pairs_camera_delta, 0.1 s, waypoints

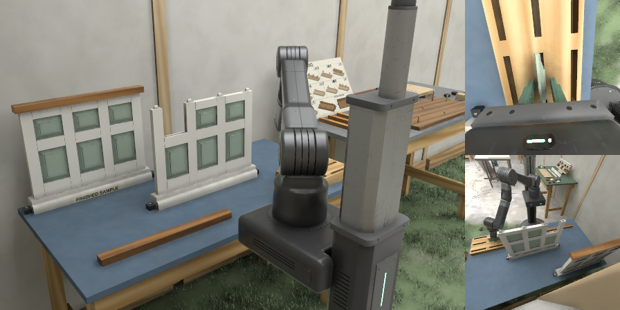R 294 58 1906, 14 88 46, 62 28 -73, 32. Base. Camera 821, 0 -93 -37

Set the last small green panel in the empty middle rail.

position x=+0 y=+2 z=+2 rotation rx=+0.3 ry=-0.2 rz=-0.2 | base forward=+0 left=+0 turn_left=+0.0
